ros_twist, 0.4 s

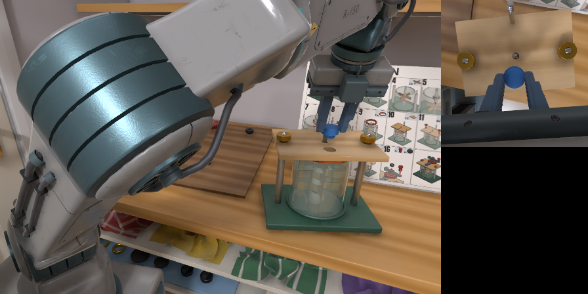R 261 -434 210, 34 4 -94, 12 -99 0, 27. Base. Camera -259 -333 390, 89 17 -42, 19 -98 0

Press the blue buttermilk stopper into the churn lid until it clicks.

twist: {linear: {x: -0.002, y: -0.013, z: -0.008}, angular: {x: 0.01, y: 0.01, z: 0.03}}
gripper: {position: 0.018}
cmd_vel: {linear: {x: 0.000, y: 0.000}, angular: {z: 0.000}}
